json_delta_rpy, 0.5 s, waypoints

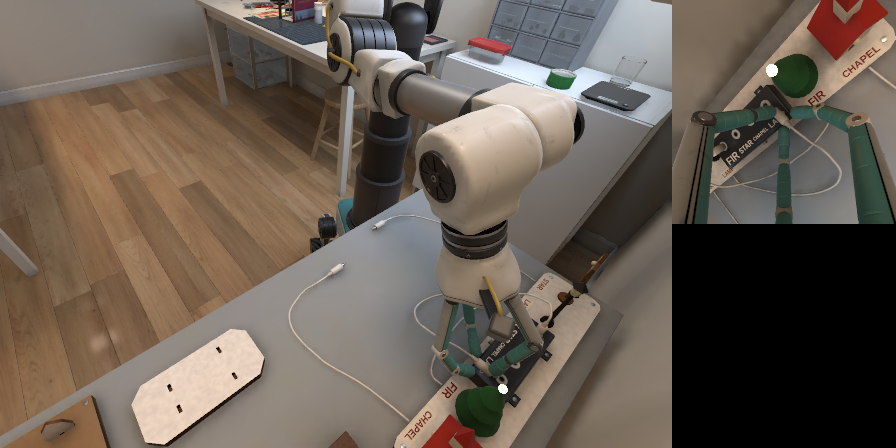R 713 -106 48, 25 26 -93, -66 -66 -36, 20, tips 0 -18 200, 14 8 199, -14 8 199. Base. Camera 853 -349 473, -70 17 -70, 19 98 5

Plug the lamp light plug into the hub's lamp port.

{"arm": {"position": {"x": 0.6, "y": 1.9, "z": -1.6}, "rotation": {"roll": -0.1, "pitch": 0.2, "yaw": 0.0}, "grip": 0.07, "thumb": {"thumb_x": 0.0, "thumb_y": 1.8, "thumb_z": -0.6}, "index": {"index_x": -4.0, "index_y": -2.0, "index_z": 0.0}, "middle": {"middle_x": 4.0, "middle_y": -2.0, "middle_z": 0.0}}, "base": {"forward": 0.1, "left": -0.2, "turn_left": 0.0}}
